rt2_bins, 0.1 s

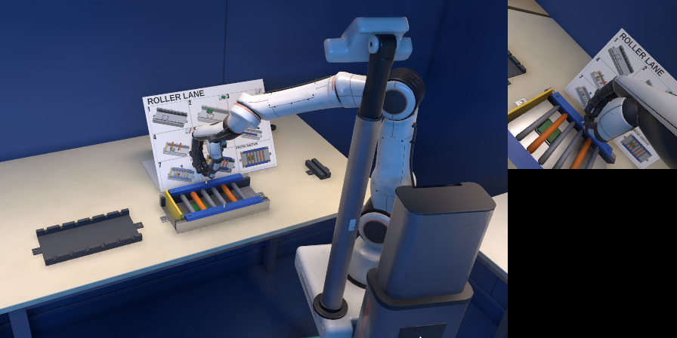R 420 423 98, 2 2 -100, 84 54 3, 19, tips 21 46 177, 34 86 178, 9 87 178, -15 61 79, -31 59 72. Base. Camera -1006 612 1054, 81 -19 -55, -18 -98 7

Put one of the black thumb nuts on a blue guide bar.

0 128 128 128 128 128 128 248 128 128 128 128 128 128 128 128 128 128 128 128 128 128 128 128 128 128
